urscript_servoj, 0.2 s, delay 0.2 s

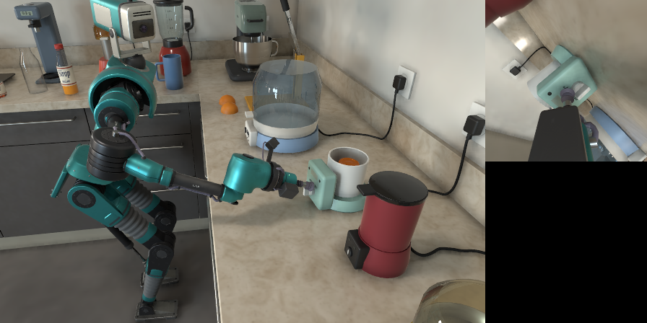R joints 51 91 -45 85 -15 11 -147, 530 -517 59, 91 9 -40, -41 30 -86, 40. Torso joints 391. Camera 276 -1153 530, 12 85 -51, 99 -14 -1
servoj([0.8937, 1.5894, -0.7932, 1.4844, -0.2561, 0.1993, -2.5707])
rq_move(0)
set_torso([0.391])

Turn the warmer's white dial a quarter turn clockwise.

servoj([0.9344, 1.5740, -0.7957, 1.4811, -0.4613, 0.2089, -2.3736])
set_torso([0.389])
